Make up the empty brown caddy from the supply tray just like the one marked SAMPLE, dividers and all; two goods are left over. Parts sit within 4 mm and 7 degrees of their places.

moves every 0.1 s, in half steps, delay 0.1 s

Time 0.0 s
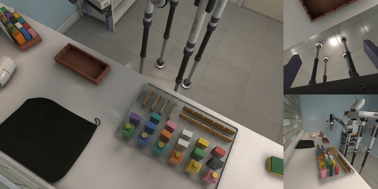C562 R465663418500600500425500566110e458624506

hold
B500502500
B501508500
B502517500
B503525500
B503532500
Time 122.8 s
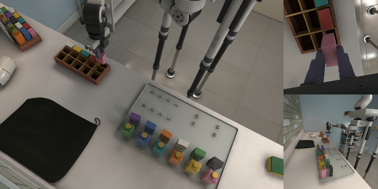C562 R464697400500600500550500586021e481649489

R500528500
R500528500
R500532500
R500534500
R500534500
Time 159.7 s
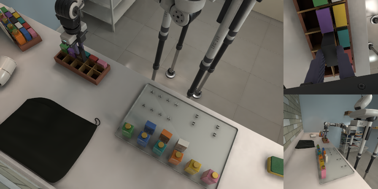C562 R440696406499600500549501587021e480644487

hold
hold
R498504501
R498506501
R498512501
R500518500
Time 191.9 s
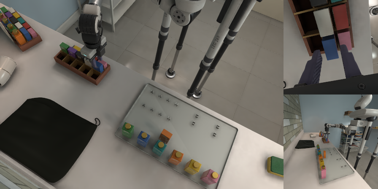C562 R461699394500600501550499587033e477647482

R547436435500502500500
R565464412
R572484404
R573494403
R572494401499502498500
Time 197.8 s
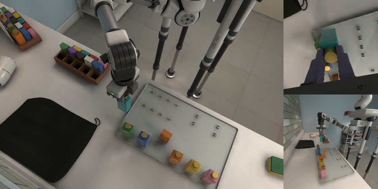C562 R492670338500600500553500585021e471626422

R415496583
R414498581
R414496581
R414496581
R415496583
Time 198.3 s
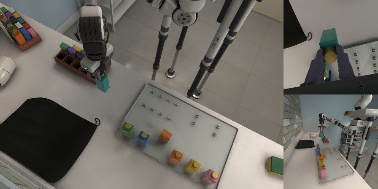C562 R470669359500600500552500585021e469629445

R415496583502498499500
R416496580
R416496580
R416498580e520490551
R415496583501498502500e525476548
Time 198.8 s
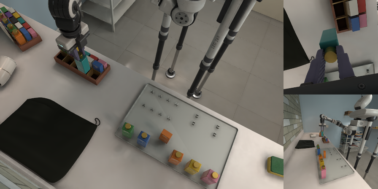C562 R448668379501600500552499586021e471633461

R415496583e521484541
R415496583
R416498582500500500500
R416500580
R420510576500498500500
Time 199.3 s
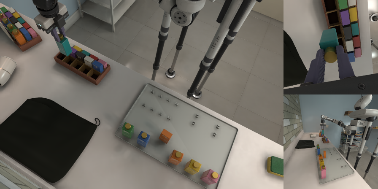C562 R426667400501600500551500586021e475632471

R438536559
R460560539
R481558519
R494542505
R500520500
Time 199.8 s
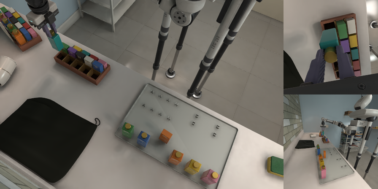C562 R414678411501600500550500587021e475638475

hold
hold
hold
R500518500
R500538500
R500550500
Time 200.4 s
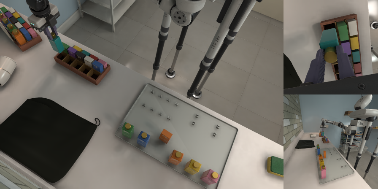C562 R414682411501600500550500587021e475640475

R499546498
R500536500
R500528500
R500526500
R500530500
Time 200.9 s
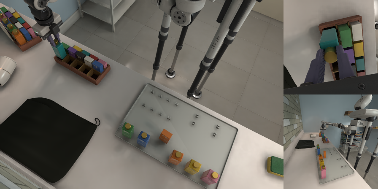C562 R414692411501600500550500587021e474645477

R501534502
R500534500
R500530500
R500522500
R500512500
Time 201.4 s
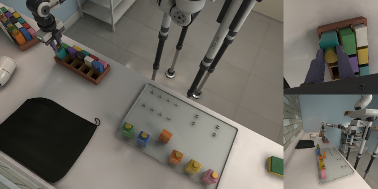C562 R414700411501600500550500587021e474649478

hold
hold
R500500500500500500512
hold
hold
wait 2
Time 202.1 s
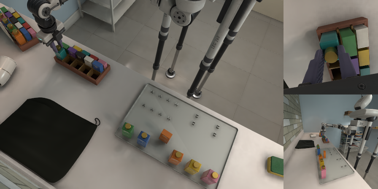C562 R414701411501600500550500587032e474650478

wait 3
R500486500
R500468500
R502438499
R510420493
R534422471
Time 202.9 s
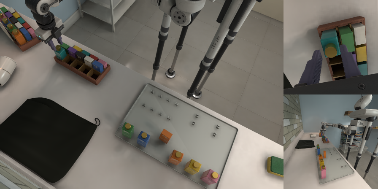C562 R414695411501600500550500587033e474646477

R561440448
R581468431
R589488424
R591500423500502500500
R593500422
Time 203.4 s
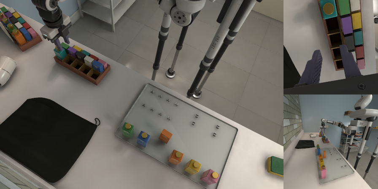C562 R430682398500600500550500587033e475639475

R593500422
R593500420
R592500421
R593500422
R593500422
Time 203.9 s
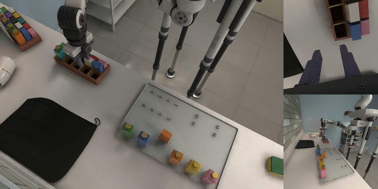C562 R453682378500600501551500586033e472636466

R593500422499502498500
R593500422
R593500422
R592500421498500501500
R593500422
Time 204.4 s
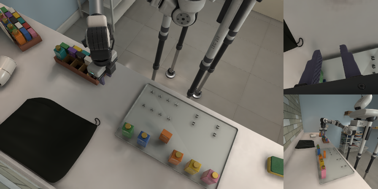C562 R477682359501600501552499586033e469632448

R593500422
R593500422
R593500422499502498500
R593500422
R593500422
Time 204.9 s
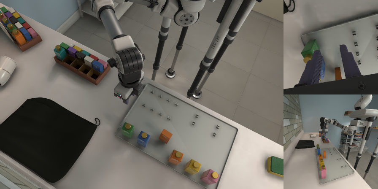C562 R503682338501600500553499585033e471628419

R593500422e529506395
R593500422e531522391
R593500422500502500500e539520394
R591500423
R593500422
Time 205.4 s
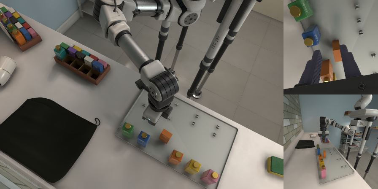C562 R524682320501600501553499585033e478630397

R593500422498500501500
R593500422
R593500422
R593500422
R591500423498502501500
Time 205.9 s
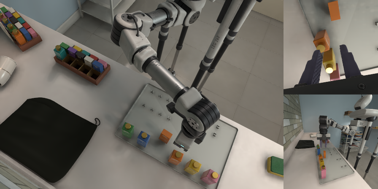C562 R548682301500600501554499584033e496630374

R591502423
R591506423
R586516428
R565540443
R541562463
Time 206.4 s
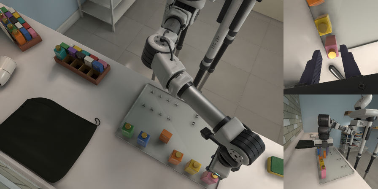C562 R571683282500600501554499584033e522634356

R518562482
R505544493
R499522498
hold
hold
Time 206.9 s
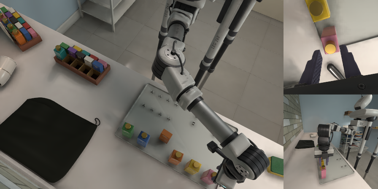C562 R577695277500600500554500584033e528641352

hold
R500510500
R500520500500502500500
R500528500
R500528500
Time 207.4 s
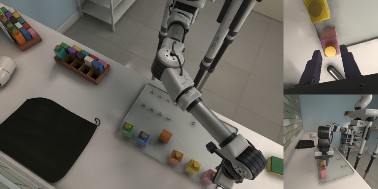C562 R577698277500600500555500583033e528641352

R500522500
R500514500
hold
hold
R500500500500500500467
